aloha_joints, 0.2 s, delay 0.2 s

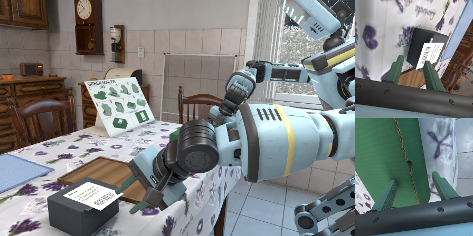R joints 122 0 -106 87 -113 76 8, 540 63 70, 42 -4 -91, -90 8 -42, 71. L joints 83 79 -61 65 -71 40 -122, 584 667 100, 71 -7 -70, 70 -5 71, 40. Torso joints 369. Base. Camera 334 1073 394, 33 -91 -24, -94 -35 3
[1.456, 1.374, -1.058, 1.137, -1.233, 0.705, -2.122, 0.36, 2.128, -0.003, -1.848, 1.515, -1.965, 1.333, 0.135, 0.65, 0.369, 0.000, 0.000, 0.000]

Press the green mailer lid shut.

[1.475, 1.326, -1.057, 1.095, -1.265, 0.718, -2.118, 0.36, 2.170, 0.042, -1.810, 1.552, -1.906, 1.363, 0.095, 0.63, 0.369, 0.000, 0.000, 0.000]
